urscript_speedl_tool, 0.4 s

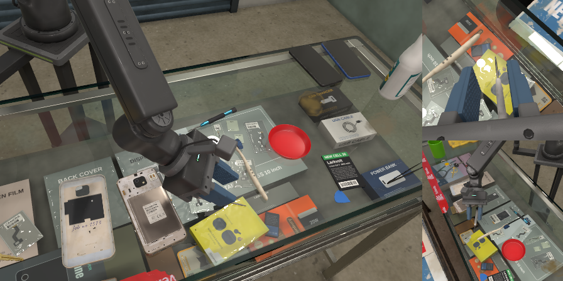R 75 489 283, 78 61 -13, -17 0 -99, 32. Camera 537, 8 79 61, 99 -10 0

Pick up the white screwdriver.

speedl(in_tool([-0.034, 0.003, 0.026, 0.00, 0.00, 0.00]), a=5)
rq_move(188)
